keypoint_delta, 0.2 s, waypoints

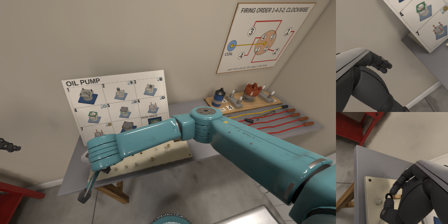R -245 445 155, 0 100 0, -90 0 43, 3, tips 18 33 107, 18 58 108, 7 45 63. L -473 331 116, 0 100 0, 25 0 -97, 96, tips 15 12 123, 21 -106 124, 4 -106 125. Base. Head -14 44. Camera 481, 0 70 71, 100 0 0

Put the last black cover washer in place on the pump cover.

R525492511496500502504500498t500503498i501495498m500500500 L500500500 B500500500
